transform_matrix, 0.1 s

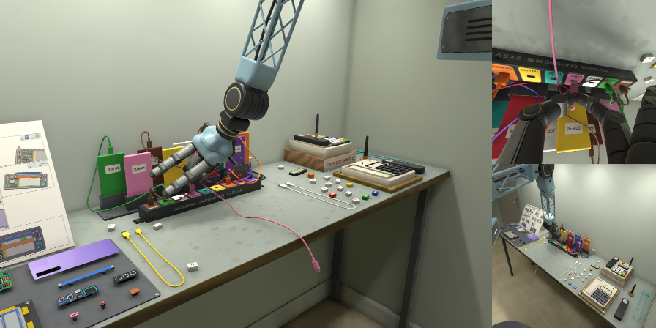R 557 647 903, 35 49 -80, -73 68 9, 0, tips 0 -11 175, 30 124 158, 0 12 178, -30 128 154. Base. Camera -398 589 1231, 95 -9 -29, -9 -100 0
matrix: -0.588 -0.729 0.351 0.557 -0.550 0.678 0.488 0.647 -0.593 0.094 -0.799 0.903; gripper: 0.000; thumb: 0.000 -0.011 0.175; index: 0.030 0.124 0.158; middle: 0.000 0.012 0.178; ring: -0.030 0.128 0.154
base: 0.000 0.000 0.000

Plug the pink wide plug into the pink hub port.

matrix: -0.588 -0.729 0.350 0.557 -0.550 0.678 0.487 0.647 -0.593 0.094 -0.800 0.899; gripper: 0.001; thumb: 0.000 -0.004 0.172; index: 0.030 0.126 0.155; middle: 0.000 0.003 0.174; ring: -0.030 0.128 0.153
